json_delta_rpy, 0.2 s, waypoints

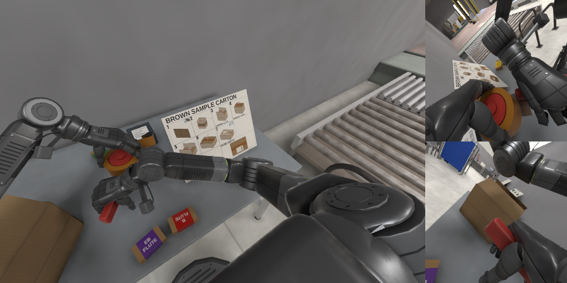R 392 109 158, 10 29 -95, 21 93 30, 37, tips 16 -11 123, 20 42 119, 5 39 114, -10 38 112, -28 48 104. L 498 30 232, 0 0 -100, 26 97 0, 96, tips 15 13 123, 22 -107 124, 4 -105 126, -12 -104 122, -28 -101 104. Base. Head -32 46. Camera 68 -42 670, 58 -37 -73, -53 -85 1

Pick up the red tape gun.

{"right": {"position": {"x": -0.1, "y": 0.0, "z": 0.0}, "grip": 0.00, "thumb": {"thumb_x": -10.7, "thumb_y": 40.2, "thumb_z": 1.2}, "index": {"index_x": 0.0, "index_y": -5.3, "index_z": -4.5}, "middle": {"middle_x": 0.0, "middle_y": -10.8, "middle_z": -11.4}, "ring": {"ring_x": 1.5, "ring_y": -10.8, "ring_z": -10.4}, "little": {"little_x": 0.9, "little_y": -9.4, "little_z": -6.5}}, "left": {"position": {"x": -0.2, "y": -0.1, "z": 1.4}, "rotation": {"roll": -0.1, "pitch": 0.0, "yaw": 0.0}, "grip": 0.92, "thumb": {"thumb_x": -0.8, "thumb_y": -38.6, "thumb_z": 4.1}, "index": {"index_x": -2.4, "index_y": 22.5, "index_z": 4.9}, "middle": {"middle_x": 1.0, "middle_y": 13.2, "middle_z": 1.1}, "ring": {"ring_x": 1.7, "ring_y": 8.9, "ring_z": 1.4}, "little": {"little_x": 0.0, "little_y": -0.2, "little_z": 0.4}}, "head": {"pan": 0.1, "tilt": 0.0}}
